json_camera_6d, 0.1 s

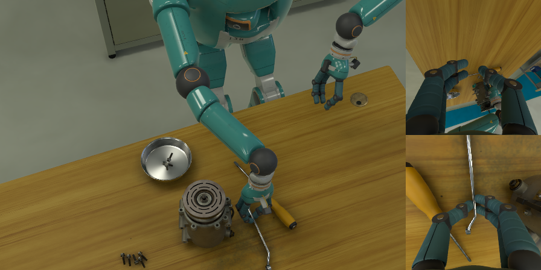R 140 225 1893, -6 67 74, -94 21 -26, 0, tips 0 -7 146, 12 10 147, -12 11 146. L 346 -96 1930, -20 84 50, 45 53 -72, 18, tips 0 18 145, 12 -17 147, -12 -17 147. Camera 1729, -4 -55 -83
{"right": {"position": [0.140, 0.225, 1.893], "rotation": [0.328, 0.715, -0.618, -0.943, 0.207, -0.260], "gripper": 0.000, "thumb": [0.000, -0.007, 0.146], "index": [0.012, 0.010, 0.147], "middle": [-0.012, 0.011, 0.146]}, "left": {"position": [0.346, -0.096, 1.930], "rotation": [0.872, -0.085, 0.481, 0.447, 0.535, -0.717], "gripper": 0.018, "thumb": [0.000, 0.018, 0.145], "index": [0.012, -0.017, 0.147], "middle": [-0.012, -0.017, 0.147]}}

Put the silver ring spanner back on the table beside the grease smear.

{"right": {"position": [0.140, 0.226, 1.895], "rotation": [0.327, 0.714, -0.619, -0.943, 0.206, -0.260], "gripper": 0.000, "thumb": [0.000, 0.008, 0.138], "index": [0.012, -0.005, 0.140], "middle": [-0.012, -0.001, 0.142]}, "left": {"position": [0.347, -0.096, 1.931], "rotation": [0.872, -0.085, 0.482, 0.448, 0.535, -0.717], "gripper": 0.018, "thumb": [0.000, 0.018, 0.146], "index": [0.012, -0.017, 0.147], "middle": [-0.012, -0.017, 0.147]}}
